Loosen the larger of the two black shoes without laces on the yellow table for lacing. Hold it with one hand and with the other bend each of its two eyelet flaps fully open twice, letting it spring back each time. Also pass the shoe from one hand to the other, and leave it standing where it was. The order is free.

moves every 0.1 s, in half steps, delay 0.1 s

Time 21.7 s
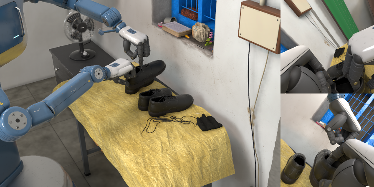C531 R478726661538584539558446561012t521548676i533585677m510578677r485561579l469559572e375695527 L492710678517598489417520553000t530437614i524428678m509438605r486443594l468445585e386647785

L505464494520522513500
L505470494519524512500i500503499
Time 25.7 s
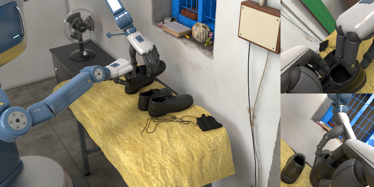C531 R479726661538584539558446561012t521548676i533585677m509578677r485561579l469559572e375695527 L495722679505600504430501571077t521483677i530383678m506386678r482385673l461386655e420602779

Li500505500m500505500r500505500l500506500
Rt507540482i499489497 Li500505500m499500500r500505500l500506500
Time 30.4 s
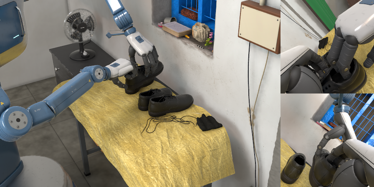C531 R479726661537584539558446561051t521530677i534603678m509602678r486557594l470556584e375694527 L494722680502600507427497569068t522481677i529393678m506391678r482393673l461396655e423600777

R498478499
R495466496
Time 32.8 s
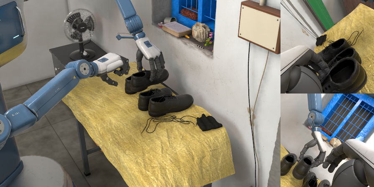C531 R469705631538584539558445561051t521530677i534603678m509602678r486557594l470556584e368682497 L501732686495600498430498572068t521482677i530393678m505391678r482393673l461396655e436588765

hold
Le515486484
hold
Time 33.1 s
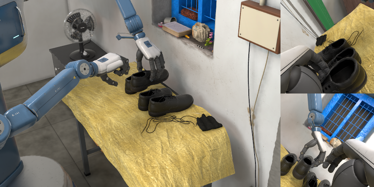C531 R469705631538584539558445561051t521530677i534603678m509602678r486557594l470556584e368682497 L501732686495600498430498572068t521482677i530393678m505391678r482393673l461396655e436588765

Le518480479
hold
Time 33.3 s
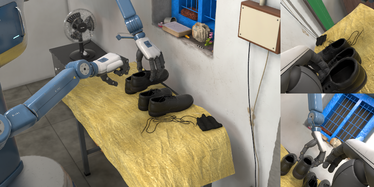C531 R469705631538584539558445561051t521530677i534603678m509602678r486557594l470556584e368682497 L501732686495600498430498572068t521482677i530393678m505391678r482393673l461396655e437587764

Le517482480
hold
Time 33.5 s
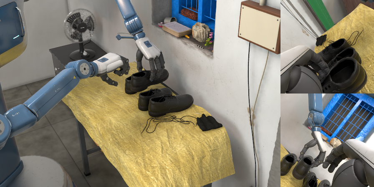C531 R469705631538584539558445561051t521530677i534603678m509602678r486557594l470556584e368682497 L501732686495600498430498572068t521482677i530393678m505391678r482393673l461396655e438585763

hold
Le515492484
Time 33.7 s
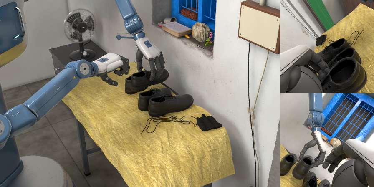C531 R469705631538584539558445561051t521530677i534603678m509602678r486557594l470556584e368682497 L501732686495600498430498572068t521482677i530393678m505391678r482393673l461396655e439585762

hold
hold
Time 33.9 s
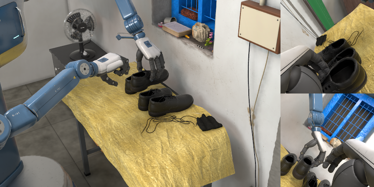C531 R469705631538584539558445561051t521530677i534603678m509602678r486557594l470556584e368682497 L501732686495600498430498572068t521482677i530393678m505391678r482393673l461396655e439584761

Le512494487
hold
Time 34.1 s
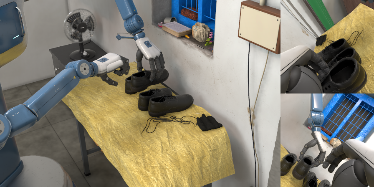C531 R469705631538584539558445561051t521530677i534603678m509602678r486557594l470556584e368682497 L501732686495600498430498572068t521482677i530393678m505391678r482393673l461396655e440583761

hold
hold
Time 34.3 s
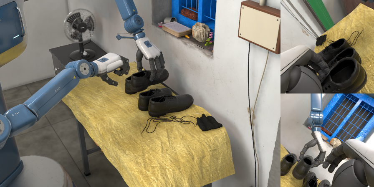C531 R469705631538584539558445561051t521530677i534603678m509602678r486557594l470556584e368681497 L501732686495600498430498572068t521482677i530393678m505391678r482393673l461396655e440583760

Le510492487
hold
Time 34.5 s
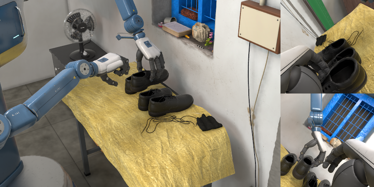C531 R469705631538584539558445561051t521530677i534603678m509602678r486557594l470556584e368682497 L501732686495600498430498572068t521482677i530393678m505391678r482393673l461396655e440583760

hold
hold
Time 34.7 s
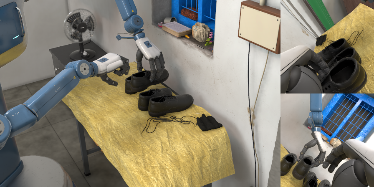C531 R469705631538584539558445561051t521530677i534603678m509602678r486557594l470556584e369682497 L501732686495600498430498572068t521482677i530393678m505391678r482393673l461396655e441582759

L497508500e514504488
L499522502501498498500e520520487
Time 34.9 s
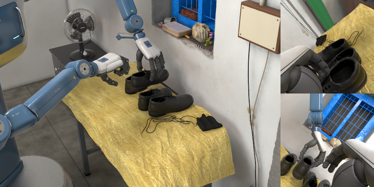C531 R469705631538584539558445561051t521530677i534603678m509602678r486557594l470556584e368682497 L501732686495600498430498572068t521482677i530393678m505391678r482393673l461396655e441582759

L500536503501496498500t501458491e521536488
L499542502e512540497
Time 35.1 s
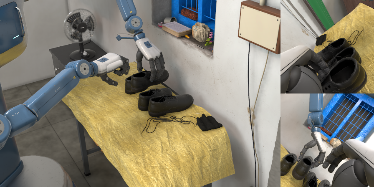C531 R469704631538584539558445561051t521530677i534603678m509602678r486557594l470556584e368681497 L501736686495600498430498571068t521482677i530393678m505391678r482393673l461396655e443584758

L500536503501498498500e507540500
L499530502501498498500
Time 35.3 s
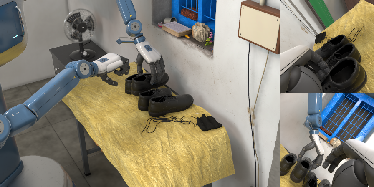C531 R469705631538584539558446561051t521530677i534603678m509602678r486557594l470556584e368682497 L501740686495600499429497570068t521482677i530393678m505391678r482393673l461396655e444589758

L497524500
L496522499
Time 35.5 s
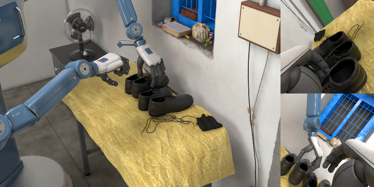C531 R469704631538584539558445561051t521530677i534603678m509602678r486557594l470556584e369682497 L502744686495600499429497570068t521482677i530393678m505391678r482393673l461396655e445591758

L497516500e513520490
L498510499e520506480
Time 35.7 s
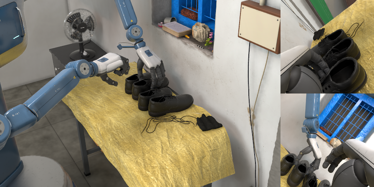C531 R469705631538584539558445561051t521530677i534603678m509602678r486557594l470556584e368682497 L501746686495600499429497570068t521482677i530393678m505391678r482393673l461396655e445593758

L497502498e516498482
Le506500492
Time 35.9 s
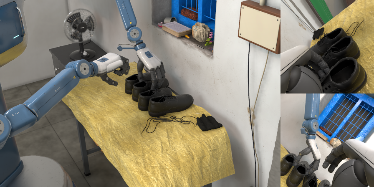C531 R469705631538584539558445561051t521530677i534603678m509602678r486557594l470556584e368681497 L502748686495600499429497570068t521482677i530393678m505391678r482393673l461396655e447593755

hold
hold
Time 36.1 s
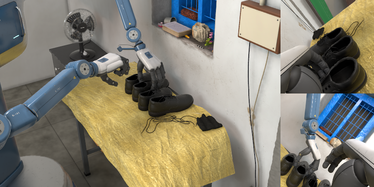C531 R469705631538584539558445561051t521530677i534603678m509602678r486557594l470556584e369682497 L502748686496600499428498570068t521482677i530393678m505391678r482393673l461396655e447593755

Lt501464493i500521496m501511497r500505499
Lt500485499i500509499m500504499r500502500
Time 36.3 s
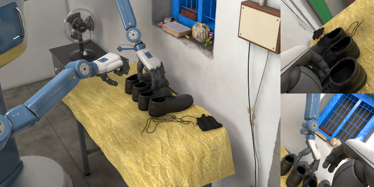C531 R469705631538584539558445561051t521530677i534603678m509602678r486557594l470556584e369682497 L502748686495600499429498570068t521482677i530393678m505391678r482393673l461396655e447593755

Lt500501500i500499500m499500500r500499500
Lm500499500l500499500
Li500499500m500499500r500499500l500498500
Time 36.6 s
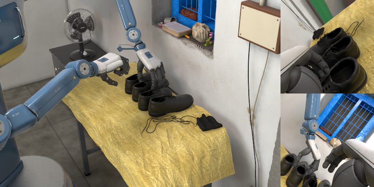C531 R469705631538584539558445561051t521530677i534603678m509602678r486557594l470556584e369682497 L502748686495600499429498570071t521484677i530392679m505390678r482392673l461396655e447592755

Lt500499500i500499500m500499500r500499500
Lt500501500i500498500m500498500r500497500l500497500
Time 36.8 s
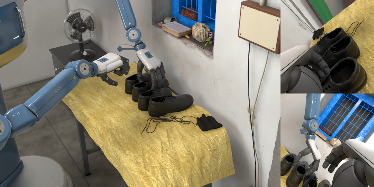C531 R469705631538584539558445561051t521530677i534603678m509602678r486557594l470556584e369682497 L502748686495600499429498570073t521484677i530391679m505389678r482392673l461395655e447592755

L497484500t500502500i500498500m500497500l500497500
L497468500m500498500
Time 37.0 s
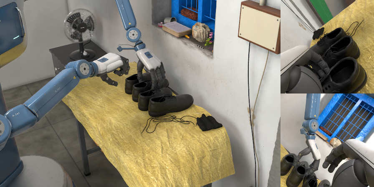C531 R469705631538584539558445561051t521530677i534603678m509602678r486557594l470556584e369682497 L501748686495600499429498570074t521484677i530390679m505388678r482391673l461394655e447592755

L497446498t500501500i500498500m500500499r500498500l500498500
L497430498t500497500m500501500r500498500l500496500
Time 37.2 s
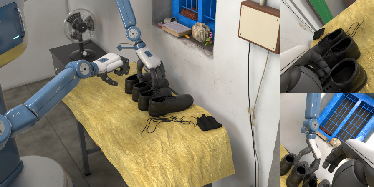C531 R469705631538584539558445561051t521530677i534603678m509602678r486557594l470556584e369682497 L501744686496600499428498570077t521486677i530389679m505386678r482389673l461392655e446588756

L490422497500498497500t500495500l500493500
L480422500496494495500t500495500e476440509
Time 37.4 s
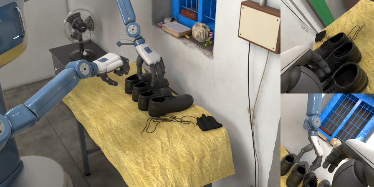C531 R469705631538584539558445561051t521530677i534603678m509602678r486557594l470556584e369682497 L501737686496600498428498570075t521484677i530388679m505387678r482388673l461389655e444581756

L468430503493492490500e467448518
L459436504491490486500t500498500e458460529
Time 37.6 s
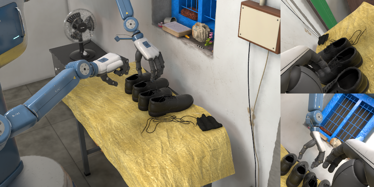C531 R469705631538584540558445561051t521530677i534603678m509602678r486557594l470556584e368681497 L499729686499600496426502568072t522481677i530388679m505387678r482387673l461385655e439575759

L449444504490488483500
L448446503489486482500
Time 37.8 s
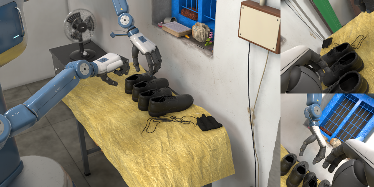C531 R469705631538584540558445561051t521530677i534603678m509602678r486557594l470556584e368681497 L495723686506600493424509565072t522480677i530388679m505387678r482387673l461385655e434572763

L446448505489486482500
L450452503489488484500e458484523
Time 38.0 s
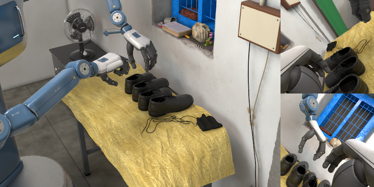C531 R469705631538584540558445561051t521530677i534603678m509602678r486557594l470556584e368681497 L491718687514598489422518560071t522480677i530388679m505387678r482387673l461385655e427571768

L460460500492490487500e474482511
L473474500496492492500
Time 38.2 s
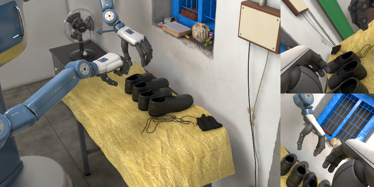C531 R469705631538584539558445561051t521530677i534603678m509602678r486557594l470556584e368682497 L486713687520597485421525556071t522480677i530388679m505387678r482387673l461385655e424568769

hold
L494496501500500500500
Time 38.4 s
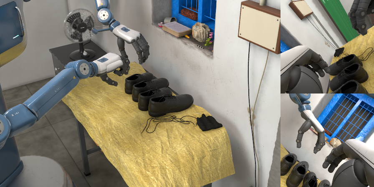C531 R469704631538584539558445561051t521530677i534603678m509602678r486557594l470556584e368681497 L485710687523596485420528553071t522480677i530388679m505387678r482387673l461385655e423568769

hold
hold
